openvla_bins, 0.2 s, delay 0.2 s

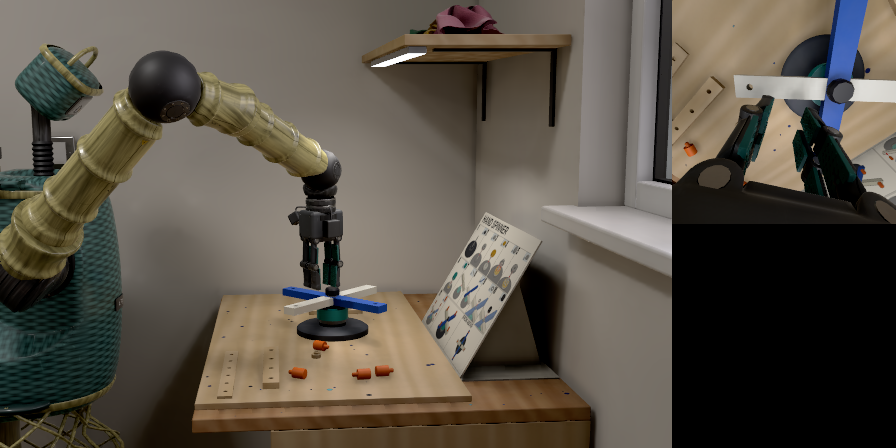R -30 116 1829, 1 99 14, 82 -9 56, 36. Camera 519, -1 -99 -14

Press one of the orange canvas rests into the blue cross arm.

124 150 116 127 105 126 81
